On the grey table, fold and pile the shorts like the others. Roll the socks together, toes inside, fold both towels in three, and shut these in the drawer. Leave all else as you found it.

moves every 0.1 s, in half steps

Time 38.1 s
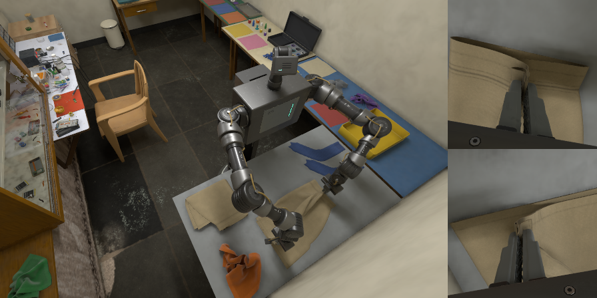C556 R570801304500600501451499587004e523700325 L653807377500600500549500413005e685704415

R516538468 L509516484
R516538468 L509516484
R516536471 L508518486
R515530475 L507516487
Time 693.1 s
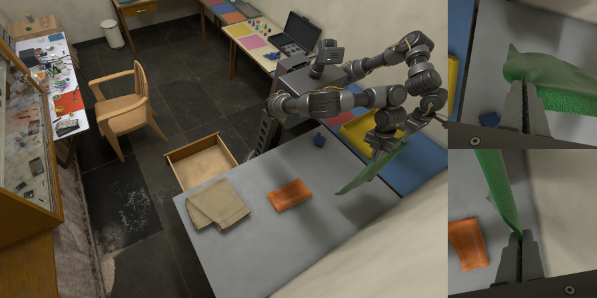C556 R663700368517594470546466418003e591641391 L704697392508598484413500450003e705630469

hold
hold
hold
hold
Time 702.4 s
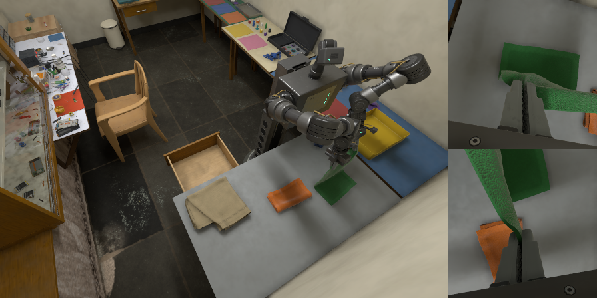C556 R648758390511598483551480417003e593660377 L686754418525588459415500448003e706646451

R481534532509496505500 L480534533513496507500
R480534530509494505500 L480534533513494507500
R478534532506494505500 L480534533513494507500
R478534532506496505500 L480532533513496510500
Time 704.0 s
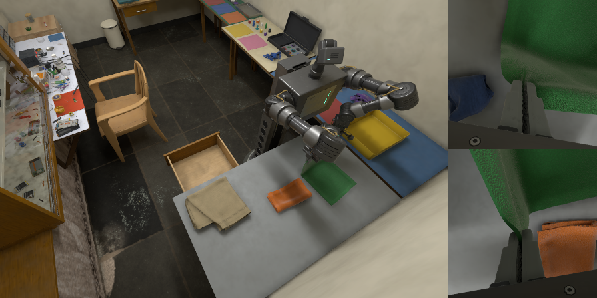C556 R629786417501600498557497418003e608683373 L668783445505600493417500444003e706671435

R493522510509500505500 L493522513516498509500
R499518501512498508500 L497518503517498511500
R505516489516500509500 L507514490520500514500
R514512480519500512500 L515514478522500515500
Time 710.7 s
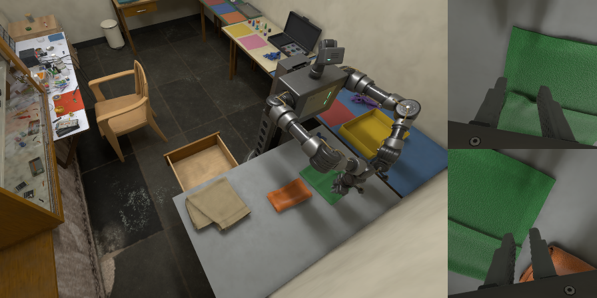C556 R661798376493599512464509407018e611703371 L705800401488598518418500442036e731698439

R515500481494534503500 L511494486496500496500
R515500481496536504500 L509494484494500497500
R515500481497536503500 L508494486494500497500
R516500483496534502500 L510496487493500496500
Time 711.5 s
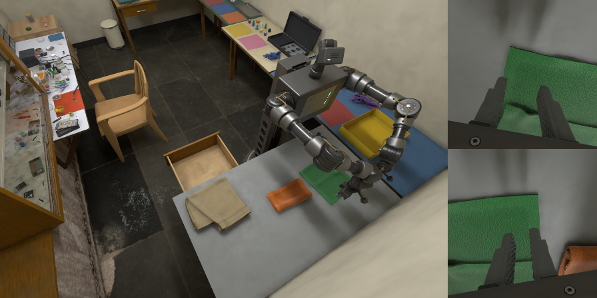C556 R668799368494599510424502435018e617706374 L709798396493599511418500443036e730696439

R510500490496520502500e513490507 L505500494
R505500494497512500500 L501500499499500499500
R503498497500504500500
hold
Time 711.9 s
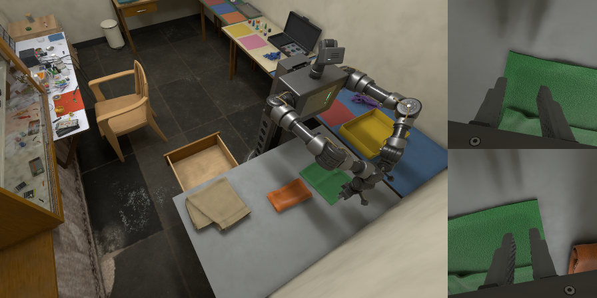C556 R669798366494599509418500443018e619705375 L709798395494599509418500442036e730696439

hold
L500500500
hold
hold
R500500500500500500522 L492502509499500499500
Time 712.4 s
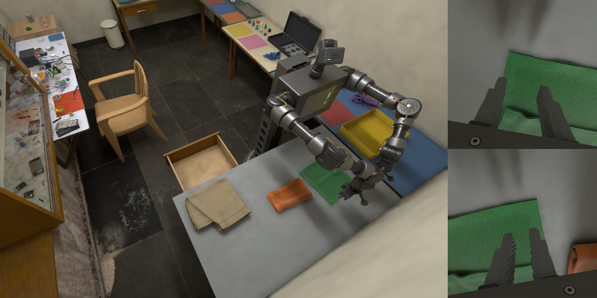C556 R669799366494599509418500443018e619705375 L709798395494599509418500442036e730696439

L484504520497500497500
R500504500 L473508532494500497500
R499508501499500499500 L469512539494500497500
R499512501 L465518544494500497500
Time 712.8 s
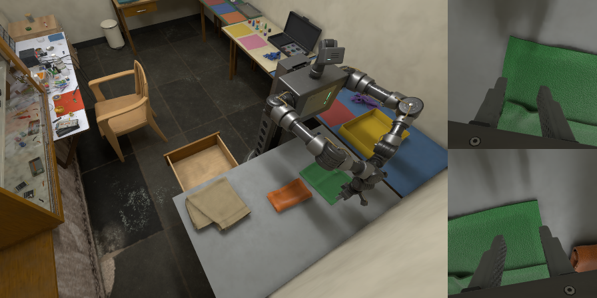C556 R669800367494599509418500443040e619705375 L704800401496600506418500443036e733696441

R500516500 L463520542496500496500
R500520500 L463520542496500496500
R500522500 L464522541494500495500
R499524501 L464524541494500497500
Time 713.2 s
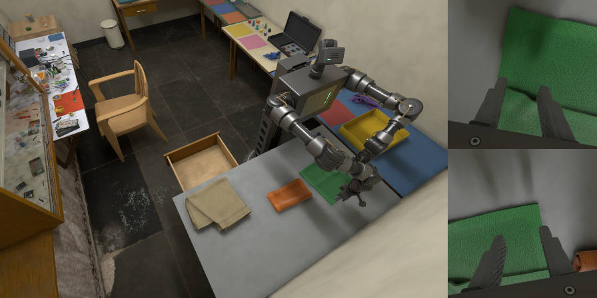C556 R669804366494599509418500443040e619708376 L696805410499600502418500442036e734699441

R500524503 L464526541494500497500
R500530503 L463528542e487516490
R499536501 L463532542e486520489
R497544500 L470536535
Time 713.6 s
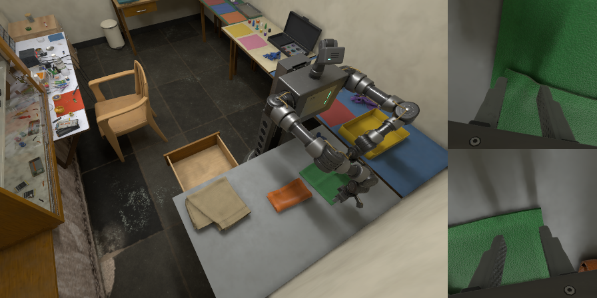C556 R669810367494599509418500443040e620712376 L689811418500600500418500442036e732703440

R500546500 L481538523
R501542501 L492534512
R501534501 L499528504
R500520500 L500516503
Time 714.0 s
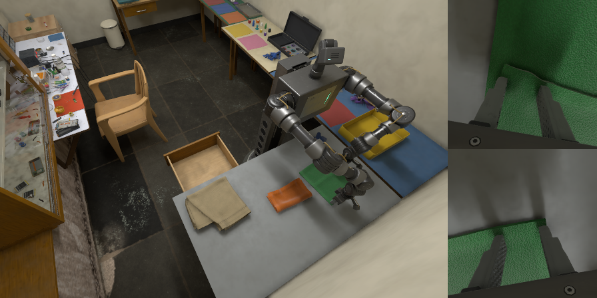C556 R669818367494599509418500443040e622718378 L687817420500600500418500442036e731709439

hold
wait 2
L500500500
R500502500
L500502500
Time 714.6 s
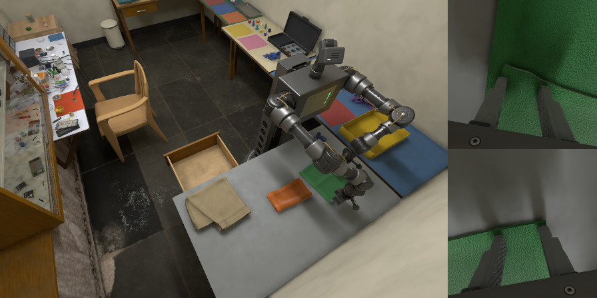C556 R669819367494599509418500443040e622719378 L687818420500600500418500442036e731710439

R499502501
R499502501 L500504500
hold
R500502500
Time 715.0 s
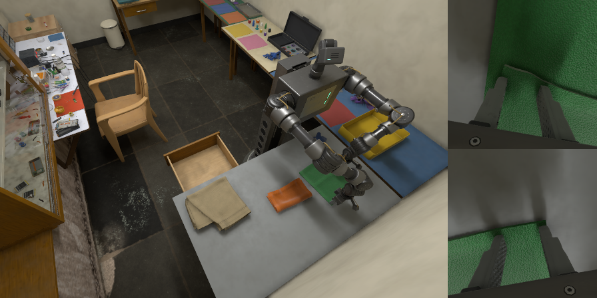C556 R669819367494599509418500443040e622719378 L687818420500600500418500442036e731710439

R500502500 L500502500
R500504500 L499504501
L497504506
R500502500 L498502511
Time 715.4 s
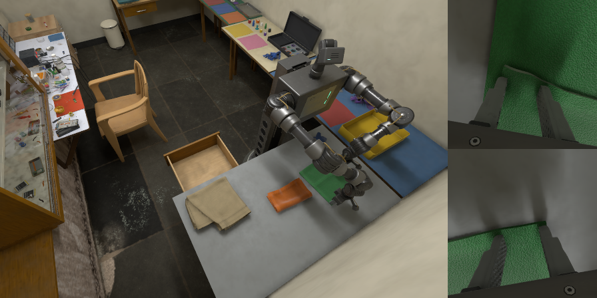C556 R669820367494599509418500443040e622720378 L687819420500600500418500442036e731710439

R500502500 L496502513
L496502513
L496502513
L496502513
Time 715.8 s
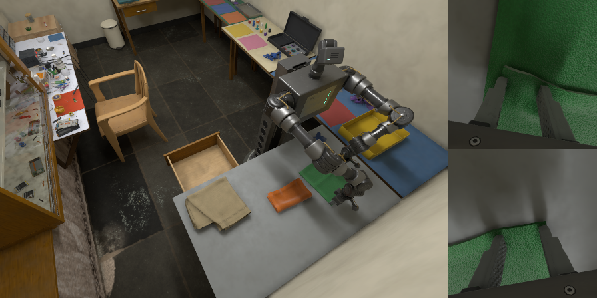C556 R669820367494599509418500443040e622720379 L686819423500600500418500442036e731711439

L498502511
L497502509
hold
L500502503
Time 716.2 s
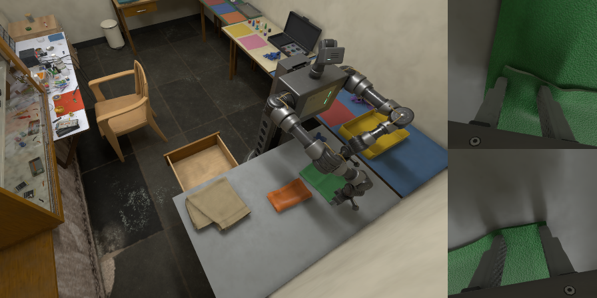C556 R669820367494599509418500443040e622720379 L686819424500600499418500442036e731711439

hold
hold
L501488499500500500504
L503474497503502500500
L507464490
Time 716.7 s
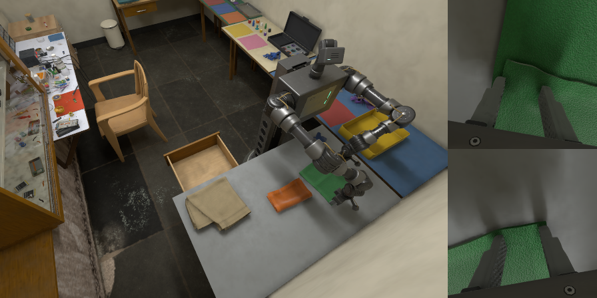C556 R669820367494599509418500443040e622720379 L686817424500600500418500443040e732709439

L512458481501500501500
L522458471503500503500
L530464462
L535470454506500503500
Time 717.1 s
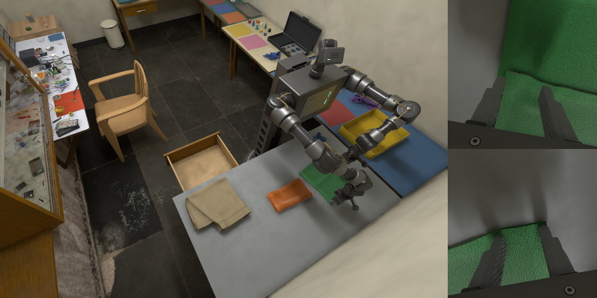C556 R669820367494599509418500443040e622720379 L690809419499600502418500443040e734703441

L539474449
L539484449503500503500
L538492454503500503500
L537498452504500504500e491494495
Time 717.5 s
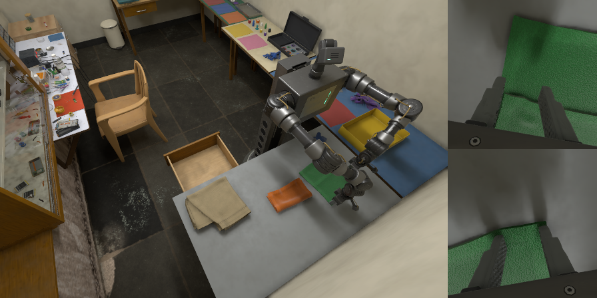C556 R669820367494599509418500443040e622720379 L698805409497600505418500443040e735700442

L537502452506500503500e487496490
L535506451504500501500
L535510454503500503500
L530510462501500501500
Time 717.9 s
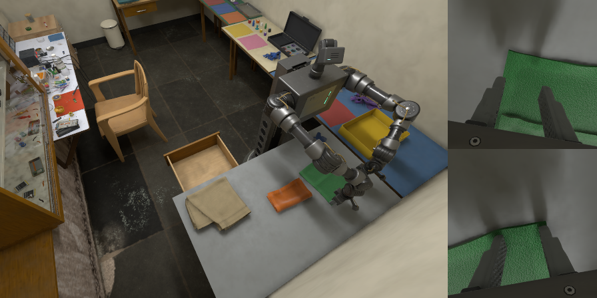C556 R669820367494599509418500443040e622720379 L705806400495600508418500443040e732701440

L523510472501500501500
L512506484
hold
hold
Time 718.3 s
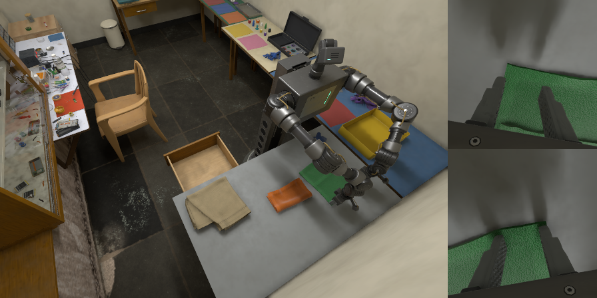C556 R669820367494599509418500443040e622720379 L709807396494599509418500443040e730703439

hold
L496508502
L493516504
L492526506
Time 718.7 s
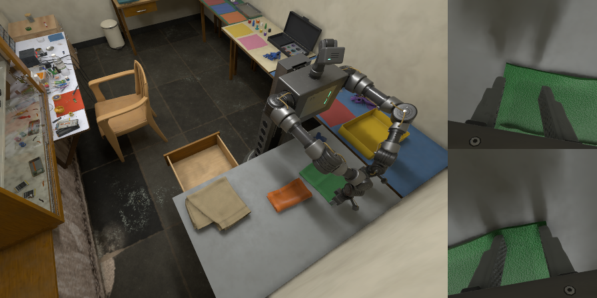C556 R669820367494599509418500443040e622720379 L708809397494599509418500443040e730704438

L492532506500498500500
L493538504
L499536501e501542501
L501530501
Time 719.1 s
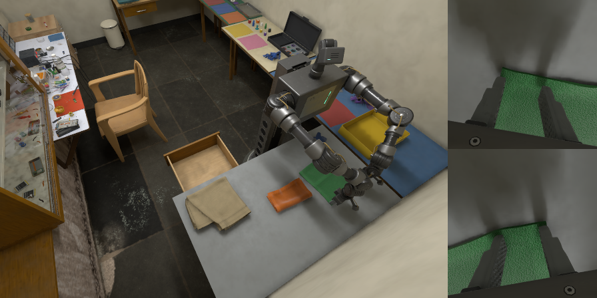C556 R669820367494599509418500443040e622720379 L707816397494599509418500442040e729710438

L501522501
L500512500
hold
hold
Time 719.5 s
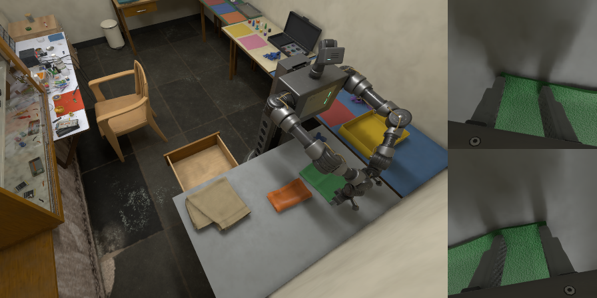C556 R669820367494599509418500443040e622720378 L707819397494599509418500442040e729713438

hold
L500502500
R499504501 L500504500
L500506500
L500506500
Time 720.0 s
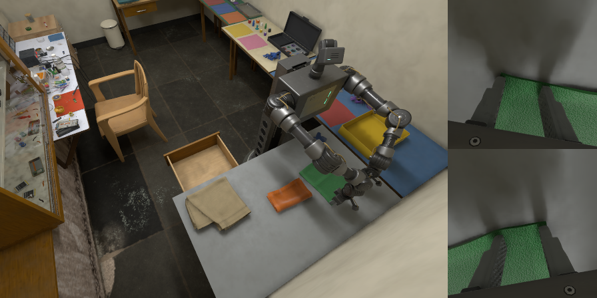C556 R669820367494599509418500443040e622720378 L707819397494599509418500442040e729714438

R500506500 L499506501
L499508501
L499508501
L500508500
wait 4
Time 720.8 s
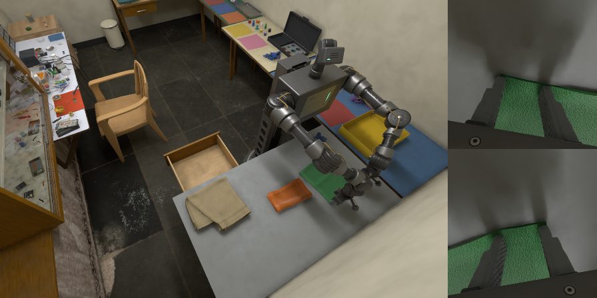C556 R669820367495600508418500443040e622720379 L707820398494599508418500442040e729714438

R501506501500500500490 L499506499500500500490
R506506505500500500490 L493506496500500500490
R509504508500500500490 L490506493500500500490
R513506510 L488506492501500499490
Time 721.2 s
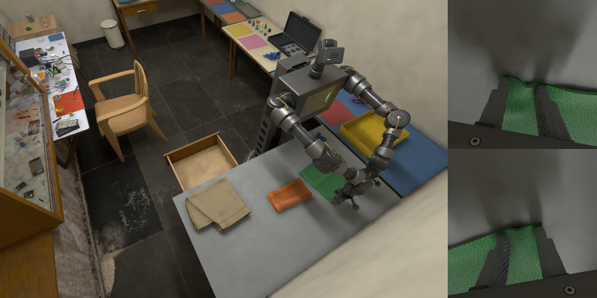C556 R669820368495600508418500443030e622720379 L706820397494600508418500442030e729714438

R512506508501500501490 L488506492503500500490
R513506510501498501490 L488506492501500501490
R509506505500500500490 L490506493500500500490
R507506504500500500490 L496506496500500500494
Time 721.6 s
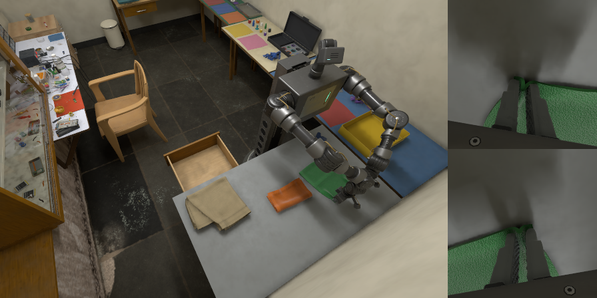C556 R672820369494600508418500443009e625721381 L703820395494599508418500442005e726715437

R501506501500500500495 L499506499500500500495
R501506501500498500495
hold
L500508500
L500506500500500500490
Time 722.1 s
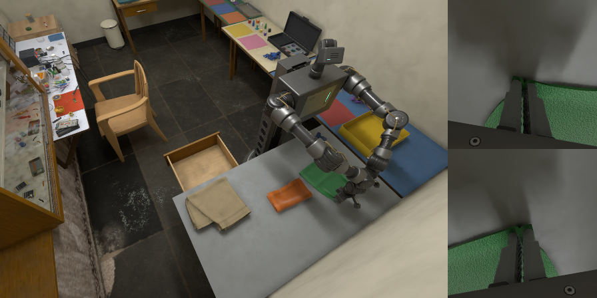C556 R672820369494600508418500442005e625721381 L703820395494599508418500442005e726715437

R500504500501500501490
hold
hold
R497498503497500497500 L500498503499500499500
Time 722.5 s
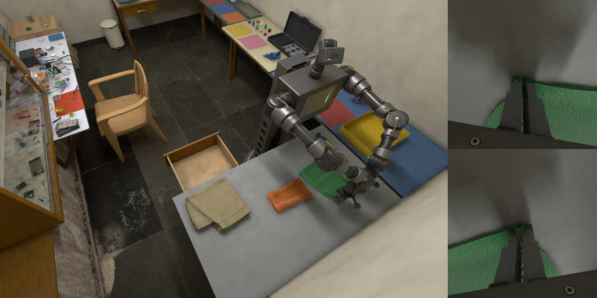C556 R672820369494599508418500442004e625721381 L703820395494600508418500442004e726715437

R495488506496500493500 L497490506494500497500
R492474509491502489500 L493478510489500495500
R489462514488502486500 L489466514483502495500
R488456519487500485500 L488460519480502492500
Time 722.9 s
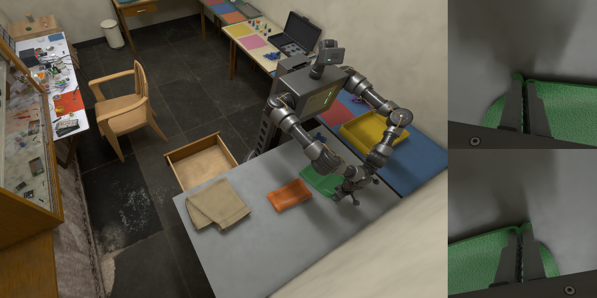C556 R671817371499600503418501443004e617716375 L702817396497600503418499442004e731711439

R488458522488500483500 L486462520480500492500
R485462522488500483500 L486466520481500494500
R484464523487500485500 L485468522483500495500
R481466526488500486500 L484470523483502495500
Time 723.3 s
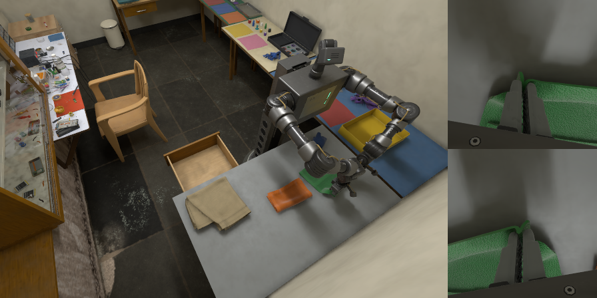C556 R667808375511599493419505442004e607711369 L699809401503599488418495443004e736705442

R481466529488500486500 L481470526481502494500
R480472530487500485500 L481474529483500492500
R478478532487498485500 L480478528483500492500
R478482532487498485500 L480484528481502494500
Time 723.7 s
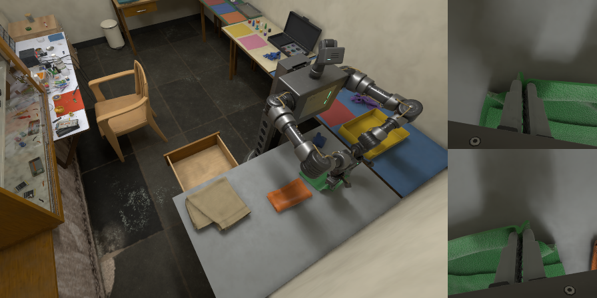C556 R663802381522596484420508441004e600708366 L695803406508597475417493444004e737702443

R478484532487498485500 L480488528480502492500
R478488535484498485500 L480490530481502491500e468494478
R477490533484498485500 L480490533480502489500e455494472
R474492536484498485500 L477490533478502491500e444496466
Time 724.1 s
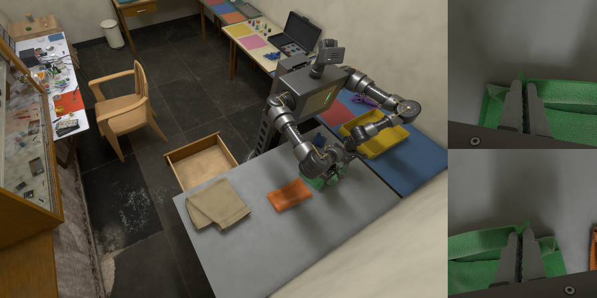C556 R659799388532591474421510439004e599708366 L691801412514592462416490447004e731700439

R474492536487498485500 L477492533480502492500
R481494532488500486500 L481494526484502493500
R487496523490500490500 L486496520489502495500
R493500513
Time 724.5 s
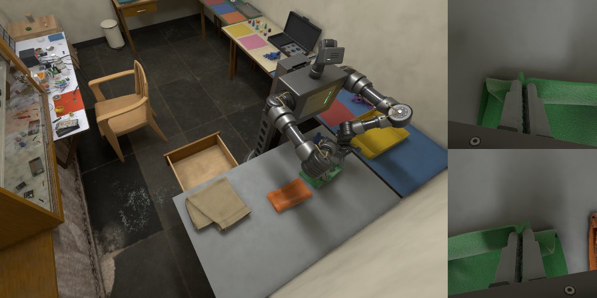C556 R654798394540585467423512438004e604709368 L687800418517586452415488449004e719701433

L499500504
R500500500 L500500500499500499500
hold
hold
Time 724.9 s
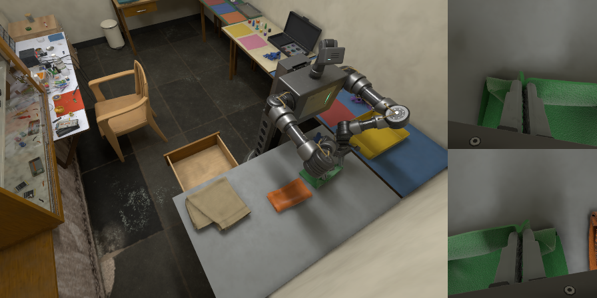C556 R654798394540585466423512437004e605709368 L687800418518585451415489449004e716701432

hold
hold
hold
hold
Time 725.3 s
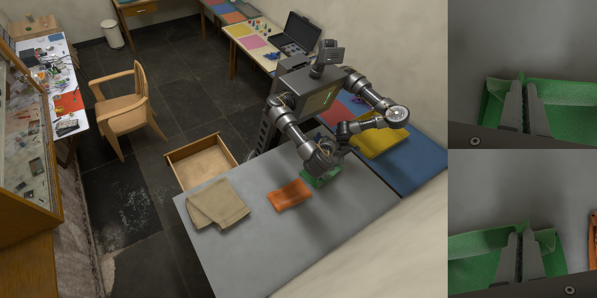C556 R654798394540585466423512437004e605709368 L687800418518585451415489449004e716701432

R501500499501498499500 L500500497 B499500500
R503500494 L503500494 B497500500
R504500493 L504500493 B495500500
R505498491 L505500491 B494500500
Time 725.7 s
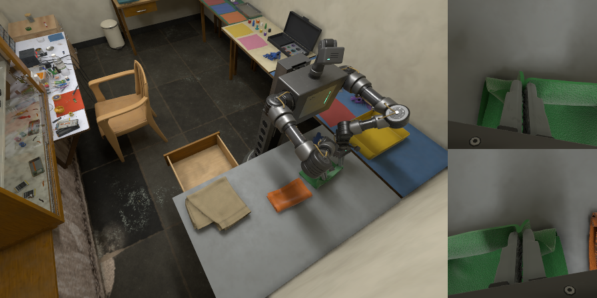C556 R654798394541585467423512437004e602709368 L687800418518585451415489449004e717701433

R507498490 L505500489 B494500500
R508500486e491496497 L508500486 B493500500
R509502484e489494495 L509500484 B491500500
R511500480e484498493 L511498483 B490500500
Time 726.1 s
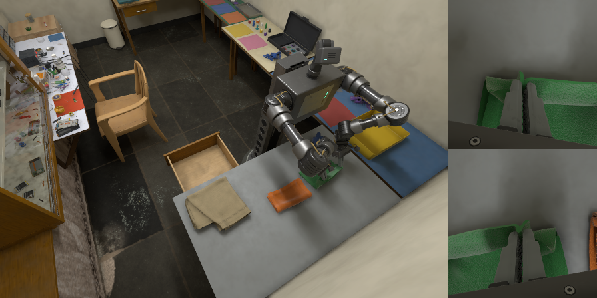C556 R654798394541585467423512437004e598709370 L687800418518585451415489449004e719701438

R511496480e480500492 L511496480499500501500 B489500500
R511500480e480506492 L512502478 B488500500
R515496475e479504494 L513498474 B487500500
R515500475e479506494 L513500474 B486500500
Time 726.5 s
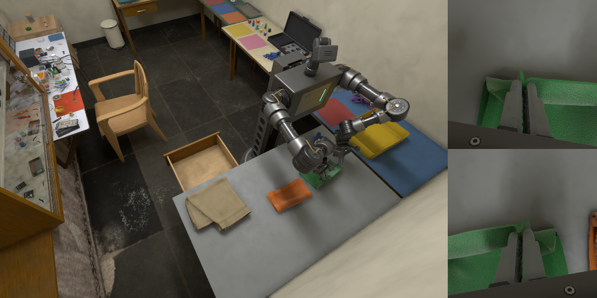C556 R654797394541585467423512437004e592709374 L687800418518585451415488449004e722701445

R515502473 L515500473 B486500500
R516500471 L515500473 B485500501
R516500471 L516502471 B484500501
R516498471 L517498470 B484500500
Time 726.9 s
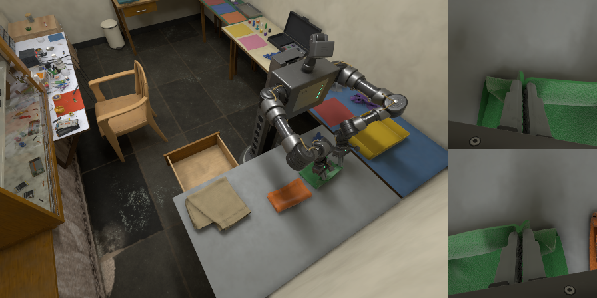C556 R654798394541585467423512437004e586710378 L687800418518585451415489449004e723702454

R516498471 L517498470 B484500500
R517500467 L519500468 B483500500
R519500468 L516500468 B483500500
R519498468 L516498468 B484500500
